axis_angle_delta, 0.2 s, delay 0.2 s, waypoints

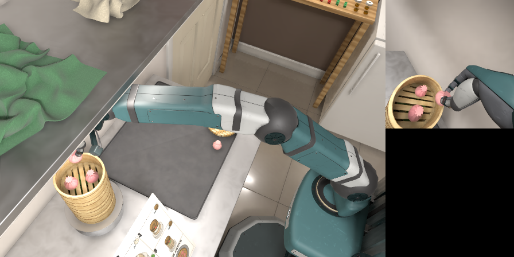R 738 320 324, 3 1 -100, 91 41 3, 4, tips 16 33 124, 16 58 125, 6 45 62. Base. Camera 300 545 1016, 24 -54 -81, -87 -49 7

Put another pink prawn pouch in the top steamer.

position: -0.4 1.0 -1.2; rotation: -0.01 0.00 1.00 1.0; gripper: 0.0; thumb: 0.1 1.1 -0.3; index: 0.1 -1.0 -0.4; middle: 0.0 0.0 0.0
base: 0.1 0.0 0.0
